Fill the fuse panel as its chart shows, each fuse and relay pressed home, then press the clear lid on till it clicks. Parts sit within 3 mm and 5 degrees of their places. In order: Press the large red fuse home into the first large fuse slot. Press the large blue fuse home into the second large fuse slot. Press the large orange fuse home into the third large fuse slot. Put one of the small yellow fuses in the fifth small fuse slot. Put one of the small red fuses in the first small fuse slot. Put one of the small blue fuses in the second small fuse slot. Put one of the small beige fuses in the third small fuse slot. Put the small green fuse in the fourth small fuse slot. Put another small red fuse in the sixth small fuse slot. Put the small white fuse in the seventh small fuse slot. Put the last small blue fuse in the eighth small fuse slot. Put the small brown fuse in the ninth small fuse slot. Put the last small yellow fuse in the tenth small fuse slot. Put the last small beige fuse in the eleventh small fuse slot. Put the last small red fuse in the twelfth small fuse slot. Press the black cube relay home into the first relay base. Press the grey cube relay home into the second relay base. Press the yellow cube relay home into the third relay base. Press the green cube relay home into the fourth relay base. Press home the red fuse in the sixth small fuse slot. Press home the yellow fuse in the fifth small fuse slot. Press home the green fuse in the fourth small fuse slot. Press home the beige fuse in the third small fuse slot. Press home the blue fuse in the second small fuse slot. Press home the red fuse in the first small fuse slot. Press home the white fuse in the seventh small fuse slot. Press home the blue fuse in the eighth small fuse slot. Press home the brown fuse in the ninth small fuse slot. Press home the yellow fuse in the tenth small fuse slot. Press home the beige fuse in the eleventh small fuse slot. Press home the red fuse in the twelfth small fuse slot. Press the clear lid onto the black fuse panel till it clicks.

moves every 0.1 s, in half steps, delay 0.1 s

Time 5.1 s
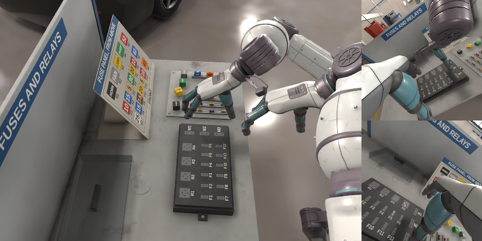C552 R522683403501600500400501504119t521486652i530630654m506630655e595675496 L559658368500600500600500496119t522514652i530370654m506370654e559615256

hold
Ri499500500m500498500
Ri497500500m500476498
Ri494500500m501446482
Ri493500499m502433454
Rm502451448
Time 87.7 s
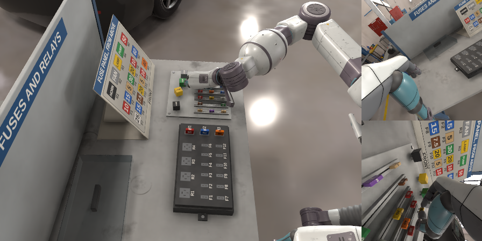C552 R519722479505571571400500508005t524539634i527572636m509556579e630668512 L556658286500600500600500496119t522514652i530370654m506370654e609651183

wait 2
R500502500
R500504502
R500504502
hold
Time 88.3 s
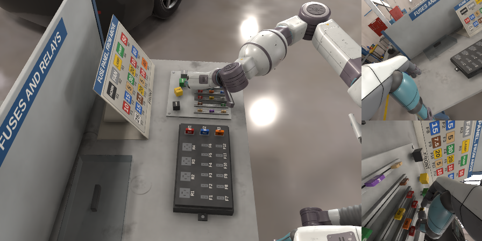C552 R519723479505571571400500508005t524539634i527572636m509556579e630669512 L556658286500600500600500496119t522514652i530370654m506370654e609651183

hold
R500502500
hold
hold
R500500500
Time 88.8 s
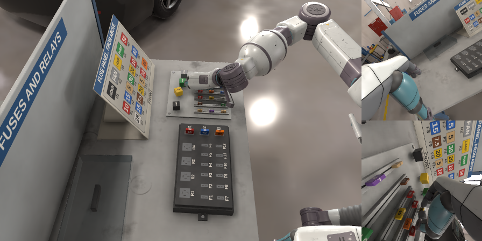C552 R519723479505571571400500508005t524539634i527572636m509556579e630669512 L556658286500600500600500496119t522514652i530370654m506370654e609651183

hold
R500498498
R500498498500502500500
hold
hold
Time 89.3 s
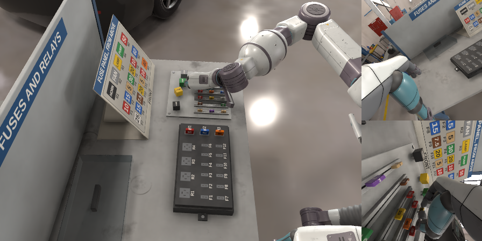C552 R519723479506571571400500508005t524539634i527572636m509556579e629669512 L556658286500600500600500496119t522514652i530370654m506370654e609651183

R500502500e500492500 Le502500500
R500504500
hold
hold
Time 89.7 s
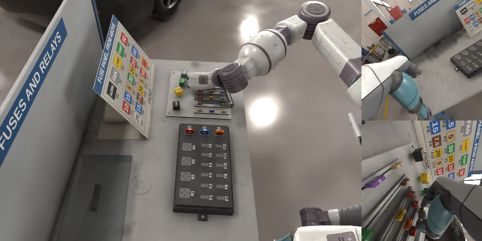C552 R519723479506571571400500509005t524539633i527572636m509556579e629668511 L556658286500600500600500496119t522514652i530370654m506370654e609651183

hold
R500500500
R500498500
hold
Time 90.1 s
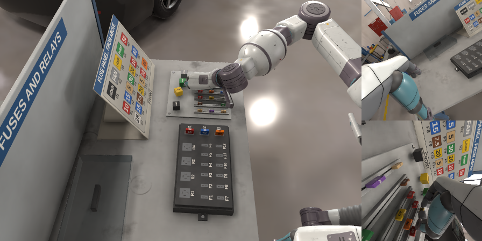C552 R519723479506571571400500509005t524539633i527572636m509556579e629668511 L556658286500600500600500496119t522514652i530370654m506370654e609651183

hold
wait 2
R500502500
hold
hold
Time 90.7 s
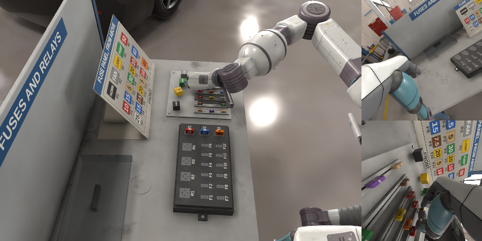C552 R519723479506571571400500509005t524539633i527572636m509556579e629668511 L556658286500600500600500496119t522514652i530370654m506370654e609651183

hold
R500502500
hold
R500502500
hold
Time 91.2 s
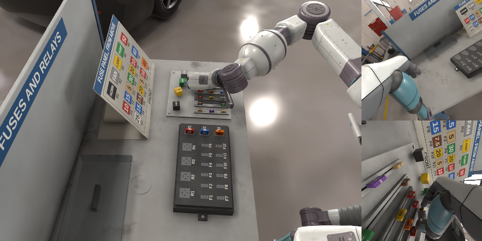C552 R519723479506571571400500509005t524539633i527572636m509556579e629668511 L556658286500600500600500496119t522514652i530370654m506370654e609651183

hold
R500502500
hold
R500502500
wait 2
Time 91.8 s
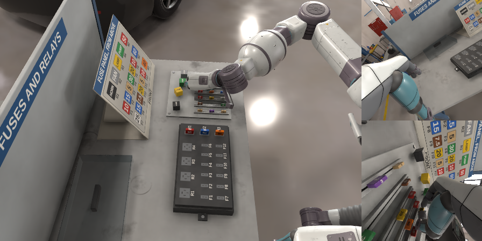C552 R519724479506571571400500509005t524539633i527572636m509556579e629668511 L556658286500600500600500496119t522514652i530370654m506370654e609651183

R500502500
R500504500
hold
hold
hold
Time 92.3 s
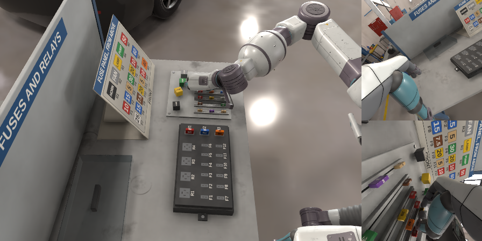C552 R519724479506571571400500509005t524539633i527572636m509556579e629668511 L556658286500600500600500496119t522514652i530370654m506370654e609651183

hold
R500502500
hold
hold
hold
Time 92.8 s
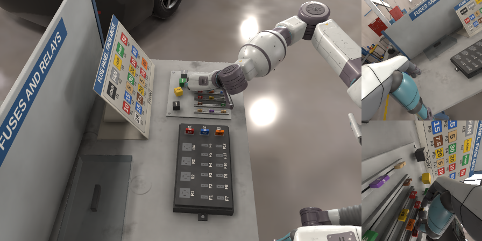C552 R519725479506571571400500509005t524539633i527572636m509556579e629668511 L556658286500600500600500496119t522514652i530370654m506370654e609651183

Rt500503499i501497499
Rt499500500i500499500
Rt500499500i500501500
hold
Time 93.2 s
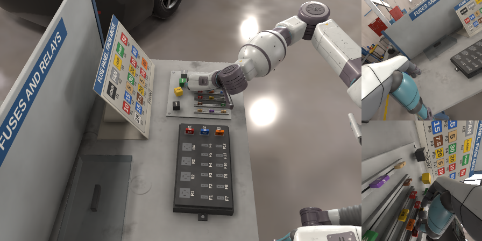C552 R519725479506571571400500509005t524539634i527572636m509556579e629668511 L556658286500600500600500496119t522514652i530370654m506370654e609651183

Rt501498500i500502500
Rt500496500i499506500m500499506
Rt500493500i499509499m500498509
Rt500493501i499509499m500498509
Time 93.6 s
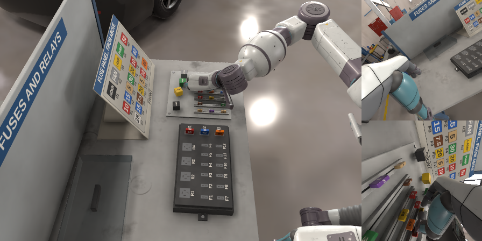C552 R519725479506571571400500509010t524536633i526577636m509555582e629668511 L556658286500600500600500496119t522514652i530370654m506370654e609651183

Rt500496500m500500507
Rt500500499m500501505
Rm500501504
Rt500501500
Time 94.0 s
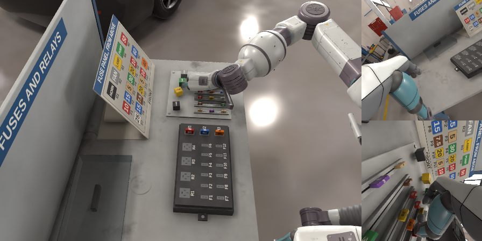C552 R519725479506571571400500509018t524531633i526584635m509554591e629668511 L556658286500600500600500496119t522514652i530370654m506370654e609651183

hold
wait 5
R500492500
R500486500
R500480500
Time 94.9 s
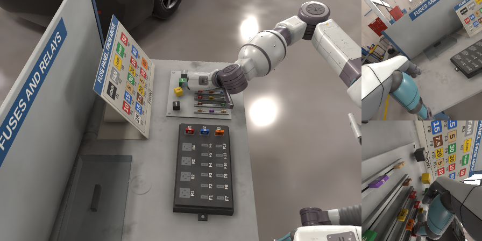C552 R519723479506571571400500509017t524532633i526584635m509555593e629668511 L556658286500600500600500496119t522514652i530370654m506370654e609651183

R500480500498500500500
R500480500494500499500
R500480502486500501500
R499478504476500501500
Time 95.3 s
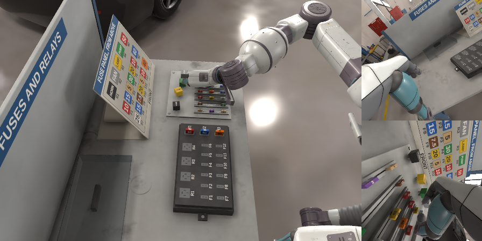C552 R519720479506573569400500508017t524532633i526584635m509555593e630668512 L556658286500600500600500496119t522514652i530370654m506370654e609651183

R502474508468500502500
R502472508462500503500
R502472508460500504500
R500474508458500504500
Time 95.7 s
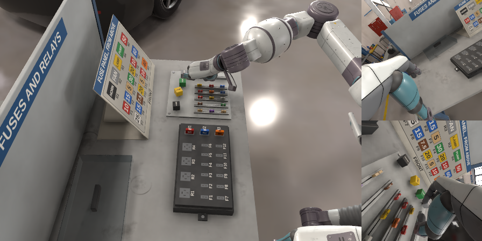C552 R519715479504588548400500508017t524532633i526584635m509555593e639668514 L556658286500600500600500496119t522514652i530370654m506370654e609651183

R500476508458500502500
R500476508460500502500
R500476508460500504500
R502478508462500503500
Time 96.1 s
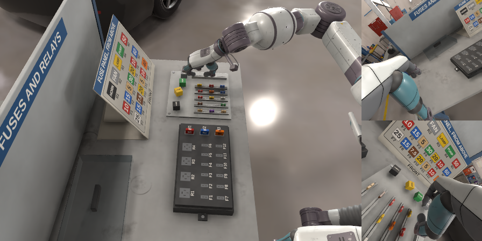C552 R519710479502598522400500508017t524532633i526584635m509555593e647670515 L556658286500600500600500496119t522514652i530370654m506370654e609651183

R502480508464500503500
R501486506472500502500
R499490506480500502500
hold
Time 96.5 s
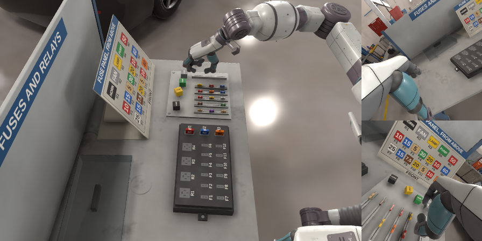C552 R519707480500600503400500508017t524532633i526584635m509555593e651671516 L556658286500600500600500496119t522514652i530370654m506370654e609651183

R500498500496500501500
hold
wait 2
Rt500500501i499502502
Rt500493510i497511512
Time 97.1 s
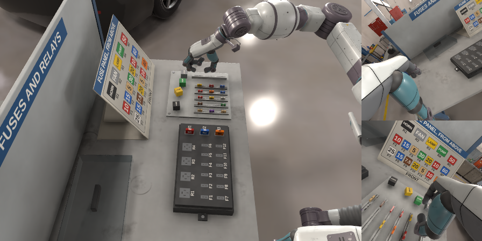C552 R519707480500600500400500508017t524532633i526584635m509555593e652671516 L556658286500600500600500496119t522514652i530370654m506370654e609651183

Rt500476519i496528519
Rt501463517i497536514
Rt500465508i499531504
Rt497478501i500514500
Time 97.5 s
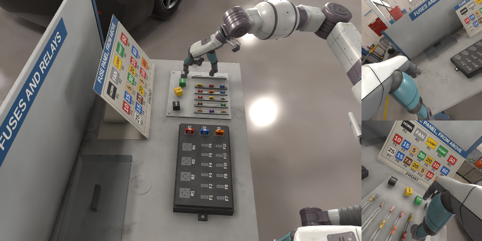C552 R519707480500600500400500508071t525497653i521622654m509555593e652671516 L556658286500600500600500496119t522514652i530370654m506370654e609651183

Ri501507499
Rt498496499
hold
hold
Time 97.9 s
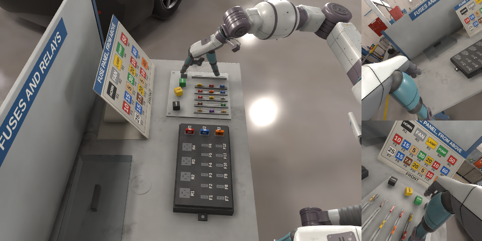C552 R519707480500600500400500508085t522487652i522629653m509555593e652671516 L556658286500600500600500496119t522514652i530370654m506370654e609651183

R498504500500490500500t499506501i499497501
R498506502500476502500t499510501i499494502
R498508502499460504500t500511501i500491502
R496508503497450505500t500510500i500490501
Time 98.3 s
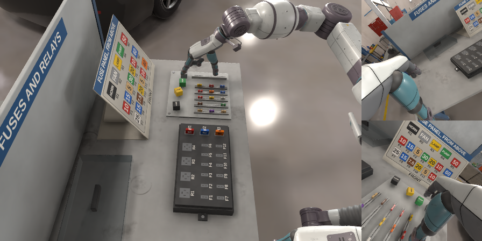C552 R519707480499600501400499497075t521494653i521625654m509555593e652672516 L556658286500600500600500496119t522514652i530370654m506370654e609651183

R495510503497446507500t500509500i500490500
R495510503497444507500t500510500i500490499
R495512505497442505500t500511500i500490500
R495510503497442505500t500511500i500490500e475492499
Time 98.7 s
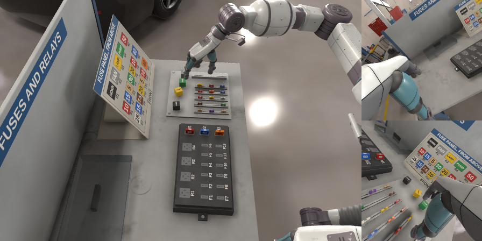C552 R518709480494600498411494456054t522508653i522609655m509555593e652672516 L556658286500600500600500496119t522514652i530370654m506370654e609651183

R495510503496446503500t500511500i500490500e469488498
R495508503495450503500t500510500i500489500e467486496 Le502496502
R496508503496460503500t500509500i500489500
R496506503498474500500t500509500i501489500
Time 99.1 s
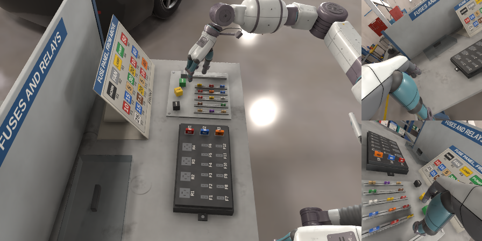C552 R517711481493600493429490430037t521519653i522598655m509555593e647670515 L556658286500600500600500496119t522514652i530370654m506370654e610650183

R498502500498486498500t500509500i501489500
R500500500t500509500i501489500
R502500500500500500500t500509500i501489500
Rt500510500i500495500
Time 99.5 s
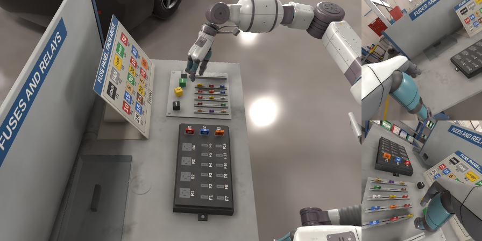C552 R517711481493599491436489424019t521530653i523584655m509555593e644670515 L556658286500600500600500496119t522514652i530370654m506370654e610650183

Rt500504500i501495500
Rt500504500
Rt500503499i500496499
Rt501514496i502486496m500500497
R500500500500496500500t500502500i500499500m500500501
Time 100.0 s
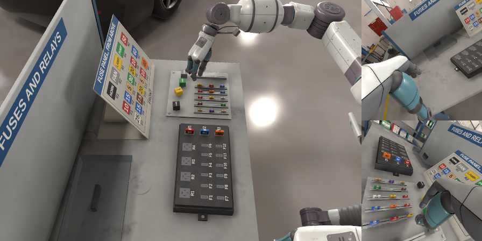C552 R517712481493599492436489424007t522538653i524577654m509555593e644670515 L556658286500600500600500496119t522514652i530370654m506370654e610650183

R502504500500490500500t500505499i500496499m500500499
R505508497500482500500t499494502i499507502m500500502
R507512495500472500500
R509514492500466500500
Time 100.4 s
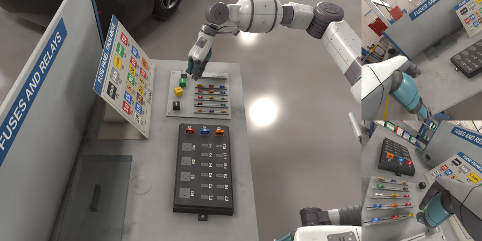C552 R517712481493599492441489420000t522543652i524572654m509555592e643670515 L556658286500600500600500496119t522514652i530370654m506370654e610650183

R511518492500462498500t500499500
R511520494500464498500
R507524495500472498500
R505526497502480498500
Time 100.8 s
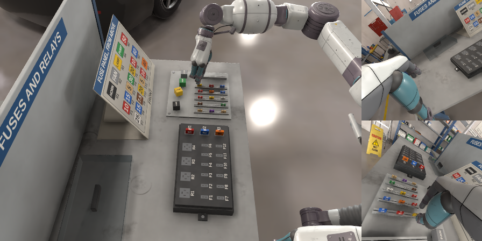C552 R520716479496599490464489407006t521540653i524577655m509555593e637670513 L556658286500600500600500496119t522514652i530370654m506370654e610650183

R504530499
R502530500500496500500
R500526500
R500518500
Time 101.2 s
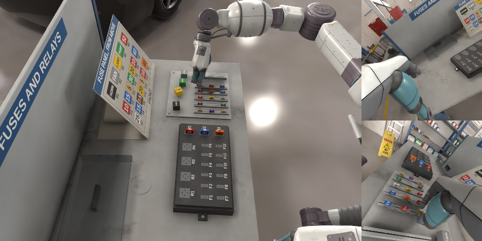C552 R520722479497599490471489405006t521540653i524577655m509555593e635671513 L556658286500600500600500496119t522514652i530370654m506370654e610650183

hold
hold
hold
R498498498
R498490498t500501500i500498500e498492500
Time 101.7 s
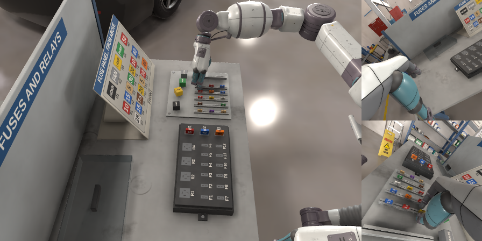C552 R520723479497599490470490405005t521540653i524577655m509555593e635671513 L556658286500600500600500496119t522514652i530370654m506370654e610650183

Rt501510497i501490497m500500497e500488502
Rt502521494i503480493m500499496
Rt500498501i500501501m500500501
Rt500497501i499503501m500500502
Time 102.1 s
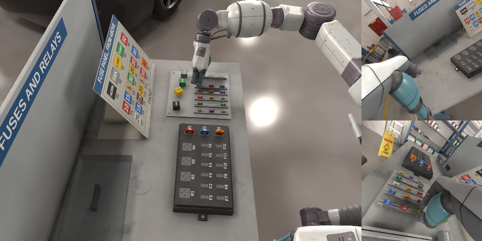C552 R520721478496599490470489405000t522548651i525568652m509554590e635669513 L556658286500600500600500496119t522514652i530370654m506370654e610650183

R500500500t501505498i501494498m500500499
Rt501514495i502486495m500499496
Rt501511497i502490497
Rt501508498i501494498m500500496
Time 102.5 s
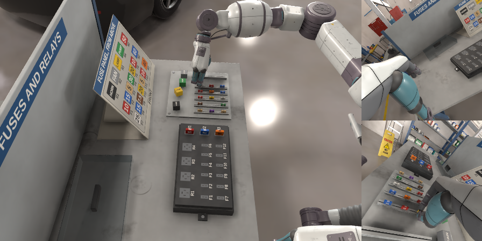C552 R520721478497599490470489405000t522547651i525568653m509554590e635669513 L556658286500600500600500496119t522514652i530370654m506370654e610650183

Rt501506499i501495499m500500496
Rm500500496
Rm500500496
Rm500500496
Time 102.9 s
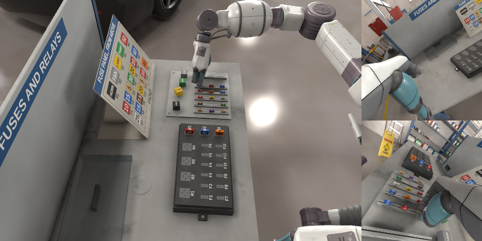C552 R520721478497599490470489405000t522547652i525568653m509554585e635669513 L556658286500600500600500496119t522514652i530370654m506370654e610650183

Rm500500496
Rm500501497
R500498500m500501498
R500492500
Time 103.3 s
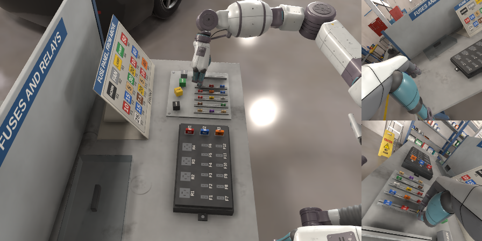C552 R520721478497599490470489405000t522547652i525568654m509555580e635669513 L556658286500600500600500496119t522514652i530370654m506370654e610650183

R500482502t501505499m500501499
R500462502
R500444498
R499426486t501506498
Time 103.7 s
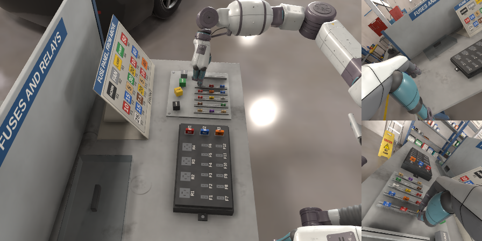C552 R520718479497599490471489405000t522547652i525568654m509556579e635669513 L556658286500600500600500496119t522514652i530370654m506370654e610650183

R500422471
R498438441
R499466414
R501488392e487488494
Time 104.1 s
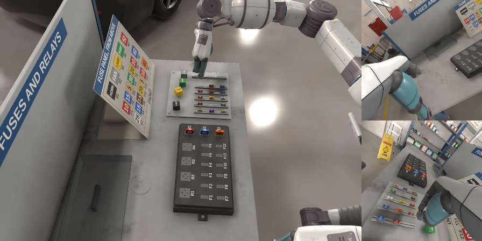C552 R520704473496599490471489405000t522547652i525568654m509556579e634667513 L556658286500600500600500496119t522514652i530370654m506370654e610650183

R502496385e483490495
R501498382e480490494
R501500382e472492491
R501500382e469488490
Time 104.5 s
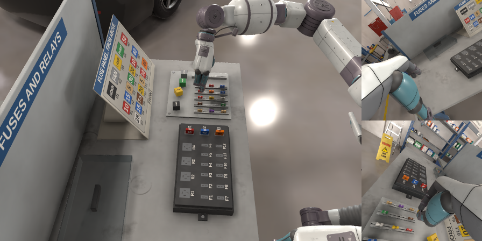C552 R520702451497600491470490405000t522547652i525568654m509556579e631665512 L556658286500600500600500496119t522514652i530370654m506370654e610650183

R501500382e463486487
R501500382e460486485
R501500380e456482482
R501502382e451482479
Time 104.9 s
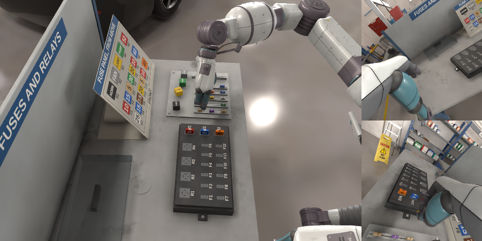C552 R520702427497600491471490405000t522547652i525568654m509556579e623662509 L556658286500600500600500496119t522514652i530370654m506370654e610650183

R501500382e446482476
R500500388e448480474 Le500502498
R500502398e450478473
R502506416
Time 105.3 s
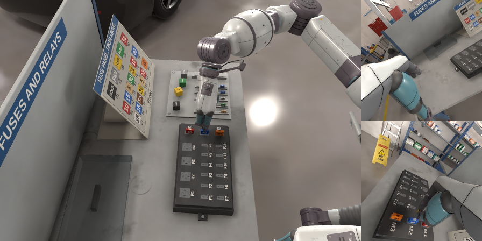C552 R520702403498600491470490405000t522547652i525568654m509556579e612657504 L556658286500600500600500496119t522514652i530370654m506370654e610650183

R501508433
R501524453
R500536469
R501540485
